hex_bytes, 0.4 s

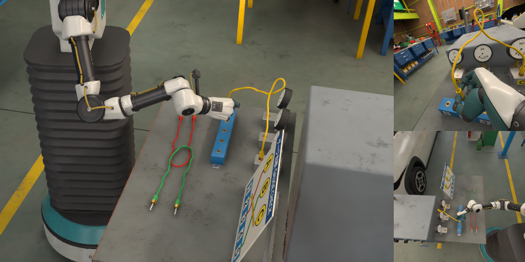R 143 1108 1626, 25 60 76, 97 -9 -24, 2, tips 18 34 106, 18 57 107, 6 45 63, -10 43 56, -22 42 51. Base. Camera 1214, 2 60 80, 100 -3 0

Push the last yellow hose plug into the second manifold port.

7E58188A38E6A1E880FFF7FD7E780D7F380E80D800800800800800800800800800800800800
